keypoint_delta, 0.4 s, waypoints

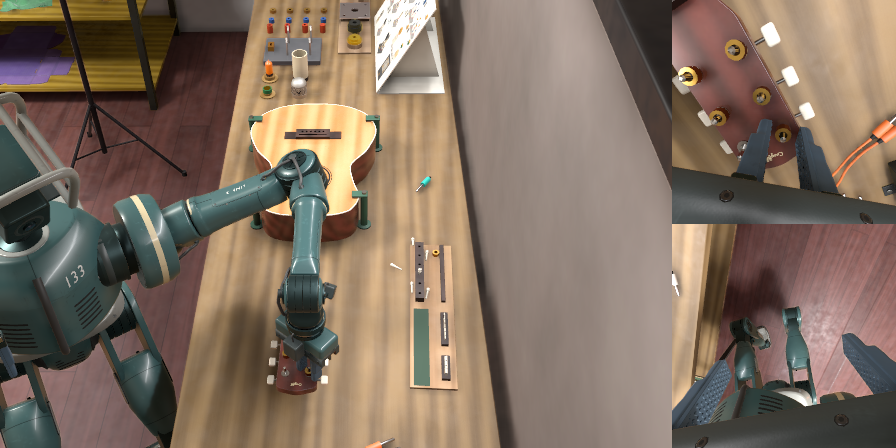R -567 1000 709, 0 100 0, -88 0 -48, 110. L -75 1228 896, 0 100 0, 76 0 -65, 25. Base. Camera 2132, -1 69 72, 100 2 0

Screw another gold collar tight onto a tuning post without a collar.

R500500500 L500500500505499508494499492 B500500500
